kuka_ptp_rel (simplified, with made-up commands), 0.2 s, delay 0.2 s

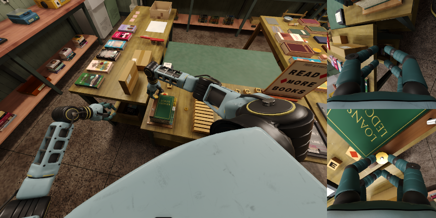R joints 49 26 -55 62 52 -84 -75, 554 -218 117, 0 0 -100, -21 98 0, 19, tips 18 -17 131, 19 19 131, -19 5 127, -19 -5 127. L joints 27 29 -37 95 -123 67 169, 525 74 188, 27 -54 -80, -63 53 -57, 11, tips 19 13 131, 19 -14 131, -19 -14 131, -19 14 131. Torso joints 917. Base. Head -30 60. Camera 112 -34 740, 43 -25 -87, -50 -87 0

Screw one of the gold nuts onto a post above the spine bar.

R: PTP_REL {A1 -2.55, A2 0.13, A3 4.26, A4 1.55, A5 -2.29, A6 -1.57, A7 21.42}
R: GRIP(4.8)
L: PTP_REL {A1 0.03, A2 -0.02, A3 0.00, A4 -0.07, A5 0.02, A6 0.00, A7 -0.03}
L: GRIP(11.3)
